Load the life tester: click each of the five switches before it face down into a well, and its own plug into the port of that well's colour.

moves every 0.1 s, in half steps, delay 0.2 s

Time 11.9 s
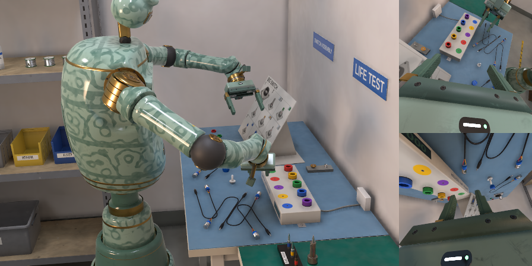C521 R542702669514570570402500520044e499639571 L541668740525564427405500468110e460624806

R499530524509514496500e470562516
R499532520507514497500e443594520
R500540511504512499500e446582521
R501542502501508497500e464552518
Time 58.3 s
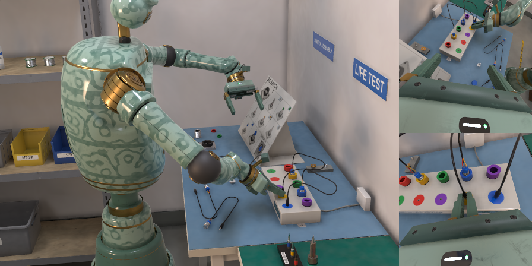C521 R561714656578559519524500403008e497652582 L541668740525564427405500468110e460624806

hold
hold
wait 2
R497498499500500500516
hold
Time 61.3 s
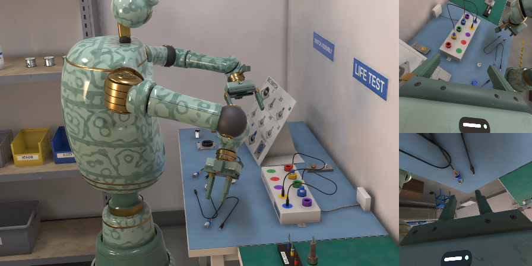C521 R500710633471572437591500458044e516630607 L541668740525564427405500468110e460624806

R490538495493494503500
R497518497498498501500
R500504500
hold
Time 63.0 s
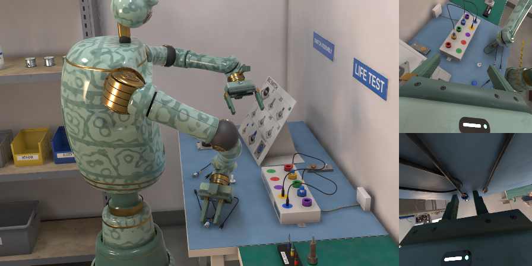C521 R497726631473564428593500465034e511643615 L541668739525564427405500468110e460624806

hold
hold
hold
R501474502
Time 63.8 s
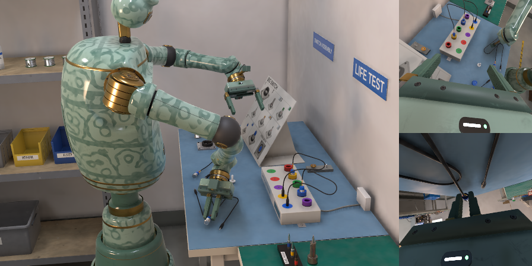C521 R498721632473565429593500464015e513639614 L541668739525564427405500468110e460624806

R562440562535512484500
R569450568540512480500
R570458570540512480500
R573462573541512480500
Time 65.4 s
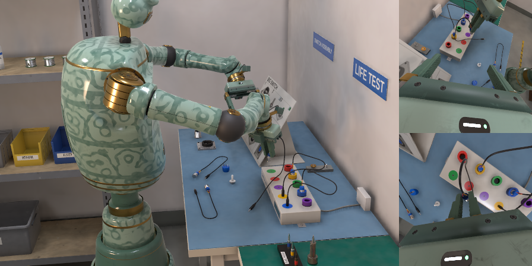C521 R558693692527592530575500433015e514636610 L541668740525564427405500468110e460624806

R561546562521510477500
R540548542511506485500
R522540524506502493500
R508526510
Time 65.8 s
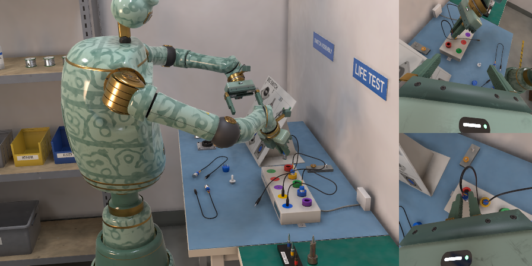C521 R572700706545578543569500428015e511643622 L541668740525564427405500468110e460624806

hold
hold
hold
hold
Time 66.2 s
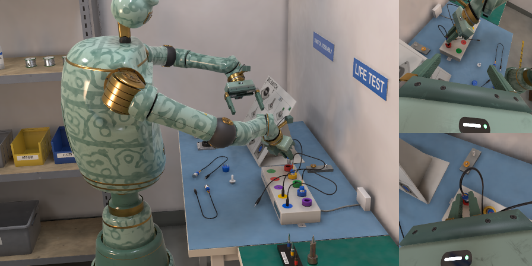C521 R574704708546577544569500428015e510645625 L541668739525564427405500468110e460624806

R497506499
R497510497
R497516497501500497500
R497518499
R497516499
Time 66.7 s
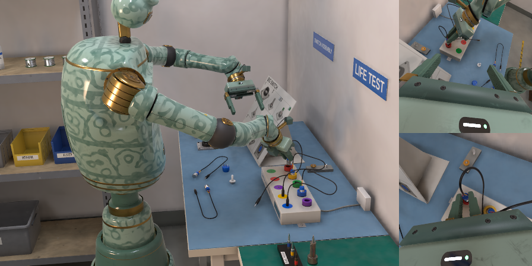C521 R574706708547577544569500428015e509646625 L541668740525564427405500468110e460624806

R498512501
R500506500
hold
hold
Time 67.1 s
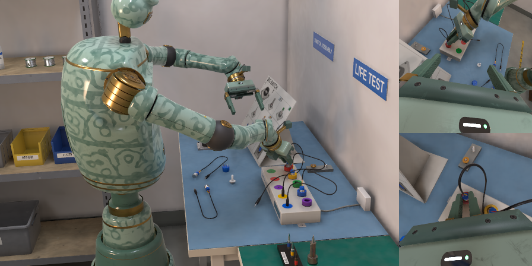C521 R574709708547576545569500428015e508647626 L541668740525564427405500468110e460624806

hold
hold
hold
R498496501
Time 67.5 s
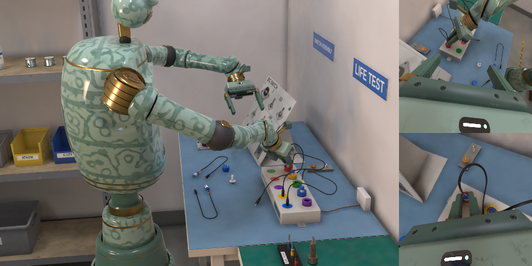C521 R574709708547576545569500428015e508647626 L541668740525564427405500468110e460624806

hold
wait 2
R499508498
R499514498
R497518499499500503500
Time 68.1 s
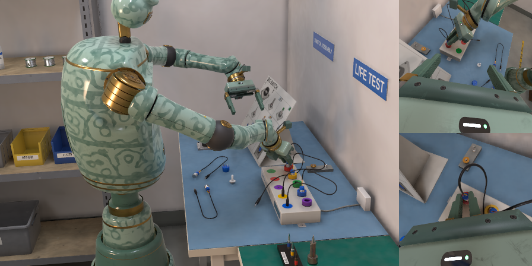C521 R574709708547576545569500428015e508647626 L541668740525564427405500468110e460624806

R497520499
R497524499497500503500
R497528497
hold
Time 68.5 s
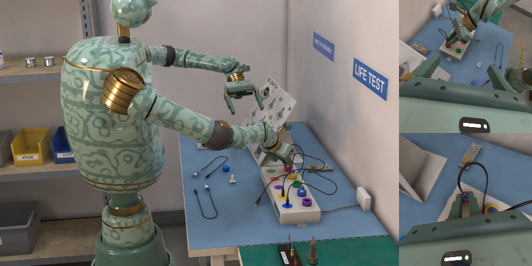C521 R574710708547576545569500428015e508647627 L540667739525564427405500468110e460624806

hold
hold
R499524498486500514500
R499528498479500523500
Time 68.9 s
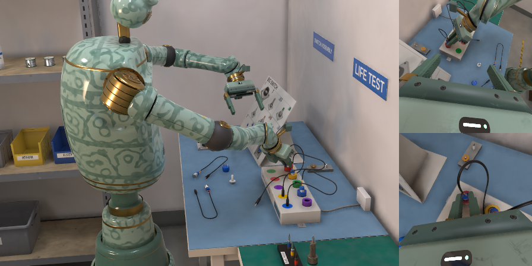C521 R574711708547576545569500428015e507648627 L540667739525564427405500468110e460624806

R497528499483500517500
hold
R497526499495500504500
hold
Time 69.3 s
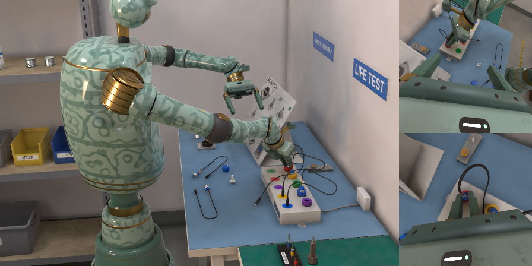C521 R574711708540583538569500428015e508644634 L540667739525564427405501468110e460624806

hold
R497512499498500501500
R500498500
R498496501
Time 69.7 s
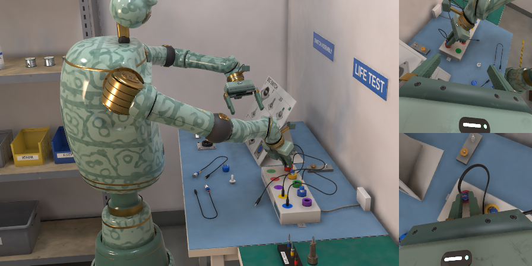C521 R574711708540583538569500427015e508644634 L540667739525564427405500468110e460624806

hold
hold
hold
R498496501502500499515
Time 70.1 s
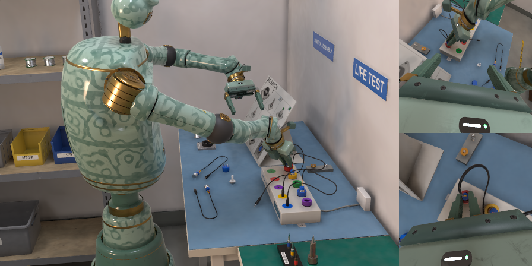C521 R574711708540584537569500427015e508644633 L541667740525564427405500468110e460624806

hold
hold
hold
R499496496
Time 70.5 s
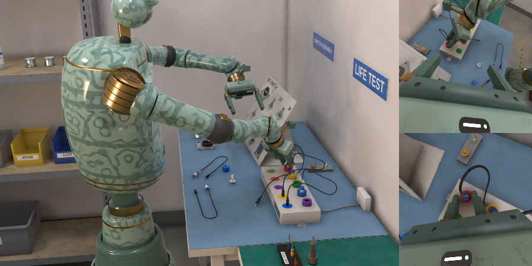C521 R574711708540583538569500427030e508644633 L541667740525564427405500468110e460624806

R489478489
R479456478498500501500
R466432468496500501500e525476426
R456414459494498507514
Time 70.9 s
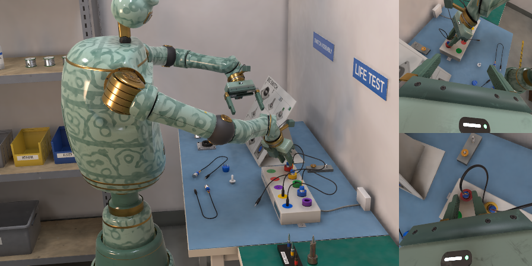C521 R572708707540584538569500427030e509644630 L541668740525564427405500468110e460624806

R450418449485498517500
R447434441474496527500
R444466434465494537500
R444496427462492540500
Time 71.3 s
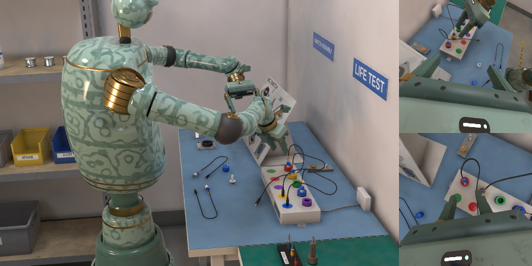C521 R562690695531591529570499428044e515635613 L541667739525564427405500468110e460624806

R446518420459490539500
R447528420459490539500
R446538422459492537500
R450548427460492535500
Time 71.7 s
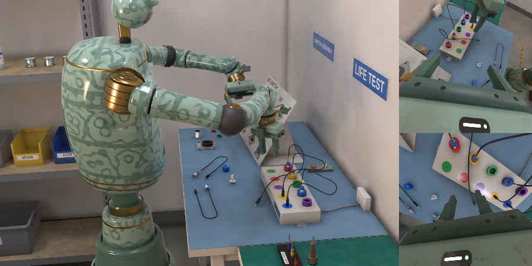C521 R551692679503600503574500433044e517629613 L541668739525564427405500468110e460624806

R458564437467492530500
R465576449473494523500
R477570468484496513500
R489552487491498505500
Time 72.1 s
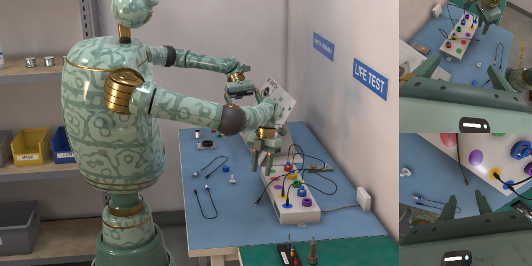C521 R542705666483596478578500437044e515633617 L541668739525564427405500468110e460624806

R496528495
hold
hold
hold
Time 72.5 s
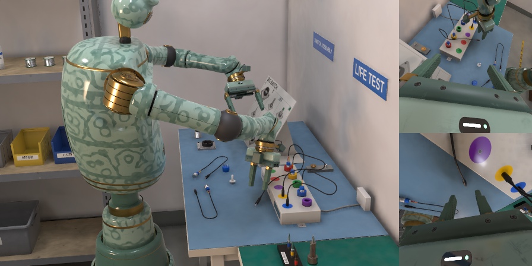C521 R541713664480595474579500438044e514637620 L541668740525564427405500468110e460624806

R499516498501500502482
R500532496
R499546496498498501500
R499548496
R499540498
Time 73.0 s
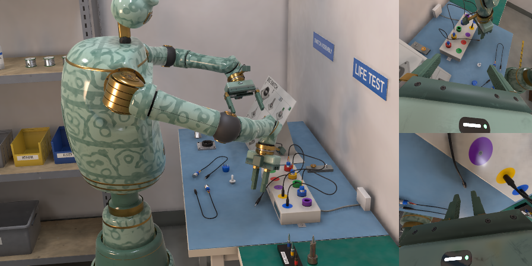C521 R541717663480595475579500438026e512641623 L541668740525564427405500468110e460624806

R500526500
R500512500
hold
hold
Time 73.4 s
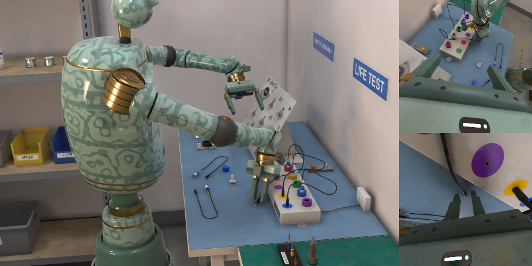C521 R540725663480594474579500439026e510644626 L541668740525564427405500468110e460624806

R500498500500500500474
hold
hold
hold
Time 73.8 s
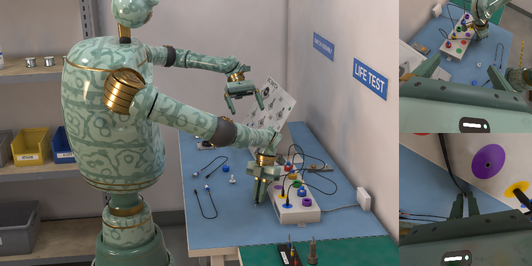C521 R541725663480594474579500439009e510644626 L541668740525564427405500468110e460624806

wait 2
R498476501
R498450501502502499500
R502424506509508495500
R506412515516512487500
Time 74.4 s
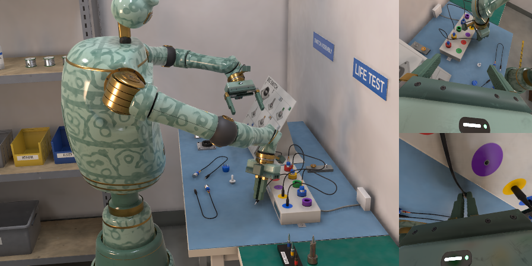C521 R541720664480595474579500439009e512642623 L541668740525564427405500468110e460624806

R509416524524518478500
R512428532530526471500e511462434
R514442535535530467500
R516454537533528464500
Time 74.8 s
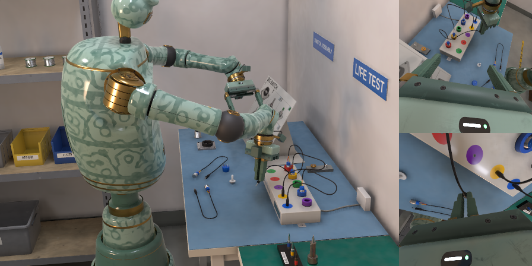C521 R543703668493599492570499428009e515633609 L541668740525564427405500468110e460624806

R519468538532528460500
R520478540529530459500
R518488542528530455500
R520498540525530454500
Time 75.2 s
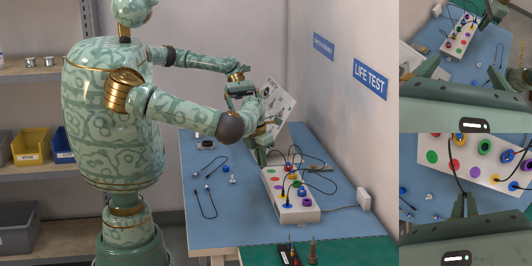C521 R547695676522597513552500415008e514633600 L541668739525564427405500468110e460624806

R524512540522530451500
R527524541518530452500
R531542535513524461500
R534556528509518469500
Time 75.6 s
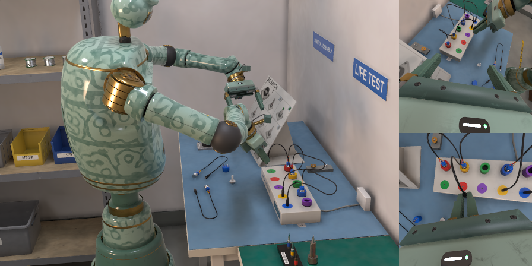C521 R551696684552583519535500406008e512639601 L541668739525564427405500468110e460624806

R527554515504510481500
R517542506
R509524501
hold
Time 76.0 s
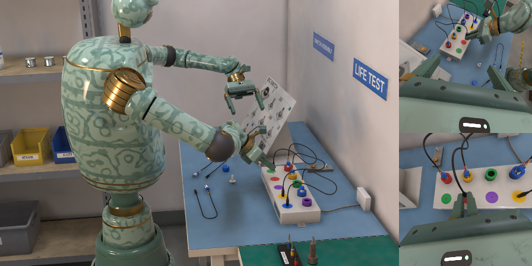C521 R558707690569571517524500403008e507650611 L541668740525564427405500468110e460624806

R499500498500500500500
R499500498
hold
R500500500
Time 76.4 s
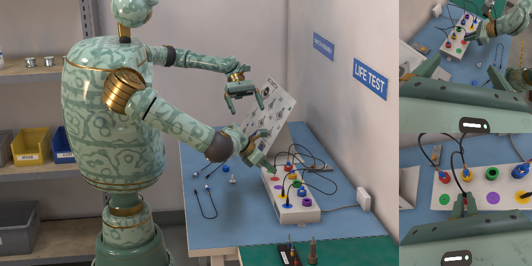C521 R558709690569570517524500403008e507650611 L541668740525564427405500468110e460624806

hold
hold
R500506500
R500514500501500497500
R498516501e500502504
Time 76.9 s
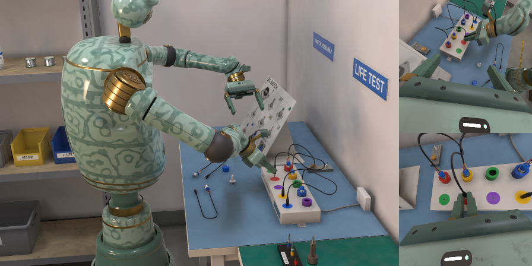C521 R558709690569570517524500403008e507650612 L541668740525564427405500468110e460624806

R497514499
R499508498
hold
R500502500
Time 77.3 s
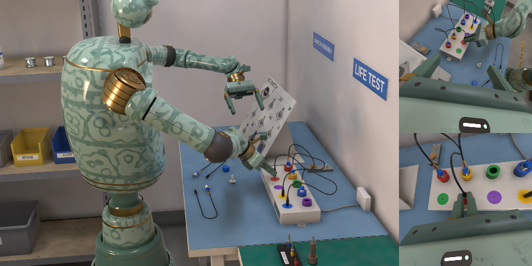C521 R558712690570569517524500403008e507651612 L541668739525564427405500468110e460624806

hold
hold
R500510500
R500516500
R500520500
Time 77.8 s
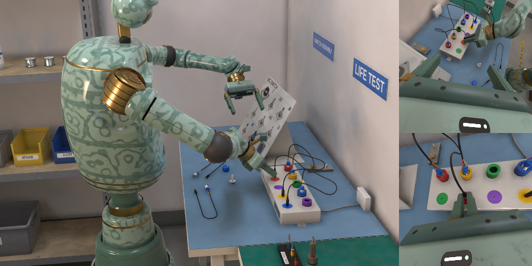C521 R558712690570570517524500403008e506651612 L541668739525564427405500468110e460624806

R498524501
R500524500
R497520499
R497522499
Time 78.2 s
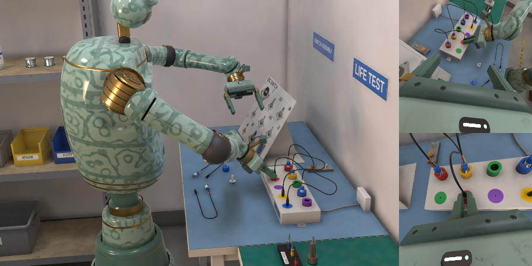C521 R558714690571568517524500403009e506652613 L541667739525564427405500468110e460624806

hold
hold
R500510500
R500500500
R500496500
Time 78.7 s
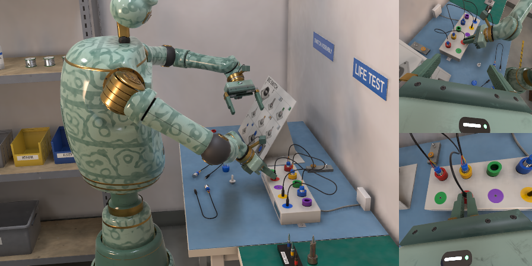C521 R558714690571568517524500403008e506653613 L540667739525564427405500468110e460624806

hold
hold
hold
R498496501500500500515 L489506498508490503460
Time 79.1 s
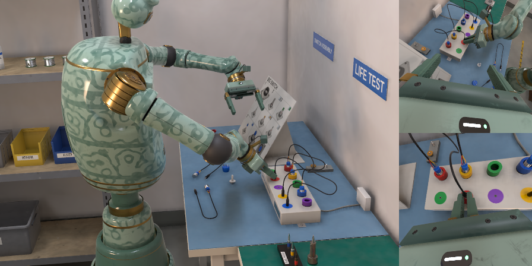C521 R558714690570570517524500403008e506652613 L541668739525564427405500468110e460624806

R496494500 L477512496516476509460
R479478495 L466518494524464512460
R461462489499500503500e505492474 L458522492528456517472
R447442480495498515500e512478463 L455524489530452523500
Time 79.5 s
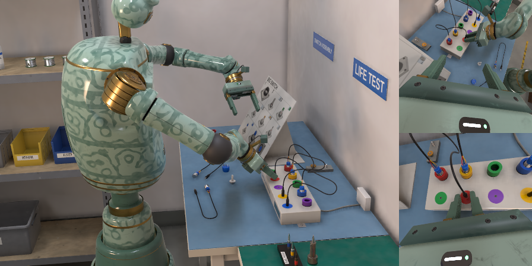C521 R558713690570570517524500403023e506652611 L538669739530570436410499457070e457621808

R444428470493492526500e517464455 L456524491529450525500
R458416452492480524500e519448428 L458524491528448528500
R478412433495470515540e514436402 L456526491527448530500
R492416419498462505540 L458526491523448532500
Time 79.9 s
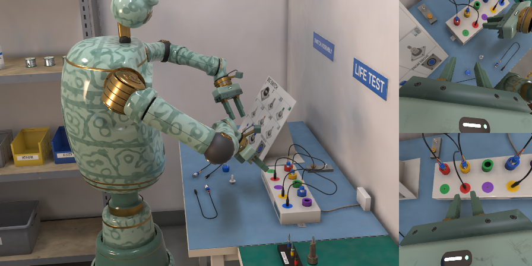C521 R548702686562576517526500403023e508648605 L530674738536585461427499432044e457619808

R500422416500458500540 L460524490519448533500
R502426411502454495540 L458526491516448537500
R505434408505452492532 L458526491513448540500
R504446406508452493500 L457526489509450539500
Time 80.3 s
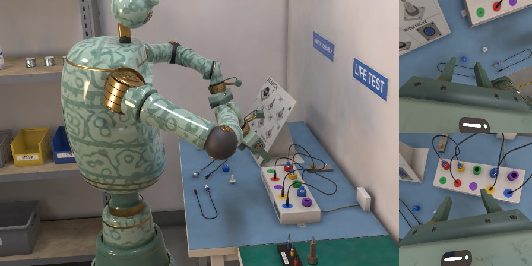C521 R546685670552580530550500413068e508635582 L521679735525596488458500409044e468620803

R504454406510450492500 L459526488506450538500
R506462410512452491500 L461524489504452537500
R507472414512456493500 L466522490498456535500
R509480413512456493500 L467524491496456534500
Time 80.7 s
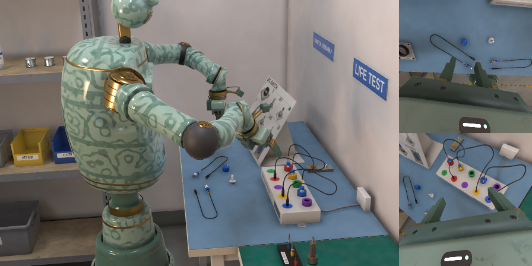C521 R547672648540575553580500440100e489621553 L511685733497600500499500400044e480621796

R509484413512456493500 L464526490492454535500
R507488424510458494500 L463526488490452534500
R502492444509466496500 L464526490485452534500
R500496466507478497500 L464530490481450533500
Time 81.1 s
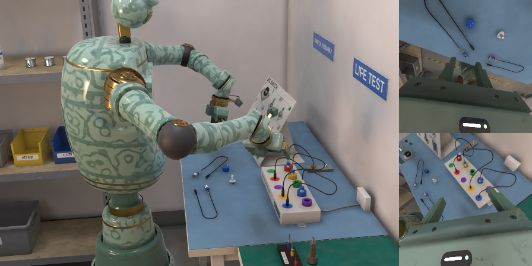C521 R549668629524568570595500468100e479619546 L504691731473596491532500405044e480623796

R499498487 L464534490478448532500
L464538490477450530500
L467542491474452527500
L467552493473452523500
